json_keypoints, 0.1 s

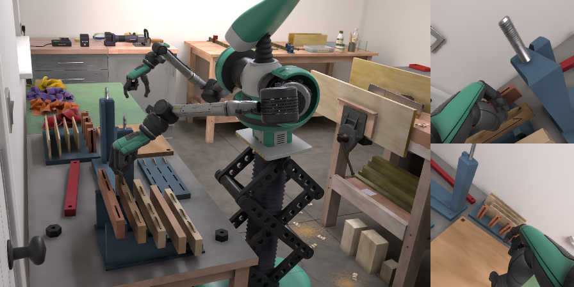R 412 -439 220, -1 1 -100, 100 2 -1, 44, tips 15 7 121, 15 88 122, 6 43 74, -10 41 66, -21 39 59. L 591 215 175, 12 -1 -99, -99 -2 -12, 0, tips 15 -43 122, 23 -51 124, 6 -50 123, -10 -41 63, -21 -39 57. Base. Camera 794 1398 737, -36 -86 -36, -93 36 6
{"right": {"points": [412.8, -440.4, 339.6, 379.8, -439.7, 219.9, 443.6, -438.3, 219.3], "thumb": [15.2, 6.6, 121.2], "index": [14.7, 87.6, 122.0], "middle": [6.2, 43.3, 73.9], "ring": [-9.8, 40.7, 65.7], "little": [-21.3, 38.7, 59.2]}, "left": {"points": [577.2, 215.7, 294.2, 581.4, 214.4, 173.9, 601.2, 214.8, 176.3], "thumb": [15.2, -43.2, 122.1], "index": [22.7, -50.8, 124.4], "middle": [5.8, -50.5, 123.3], "ring": [-9.8, -40.7, 62.8], "little": [-21.4, -39.5, 56.9]}, "base": [0.0, 0.0, 0.000]}

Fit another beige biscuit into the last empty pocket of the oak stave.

{"right": {"points": [413.1, -440.4, 339.3, 380.3, -439.7, 219.6, 443.8, -438.2, 219.1], "thumb": [15.5, 6.8, 121.2], "index": [14.7, 87.7, 122.0], "middle": [6.2, 43.3, 74.0], "ring": [-9.9, 40.7, 65.2], "little": [-21.0, 38.8, 58.5]}, "left": {"points": [577.4, 215.6, 284.3, 581.6, 214.4, 164.0, 601.5, 214.7, 166.3], "thumb": [17.4, -56.9, 116.3], "index": [21.4, -42.8, 121.2], "middle": [5.2, -44.7, 120.7], "ring": [-9.8, -40.6, 59.8], "little": [-20.8, -39.3, 55.7]}, "base": [0.0, -0.1, 0.000]}
